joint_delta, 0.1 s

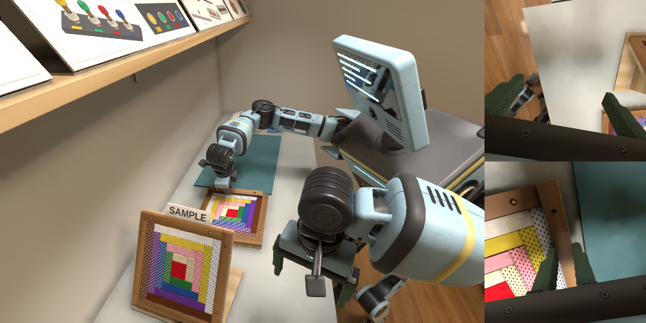R joints 140 41 -107 85 -83 101 75, 563 -318 46, -17 -26 -95, -51 -80 31, 21. L joints 159 31 -106 77 -63 99 80, 580 210 226, 0 -1 -100, 60 -80 0, 110. Torso joints 260. Base. Camera 779 404 666, -30 -78 -55, -92 38 -3

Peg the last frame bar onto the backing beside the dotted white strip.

R499539518532501462499494 B500500500
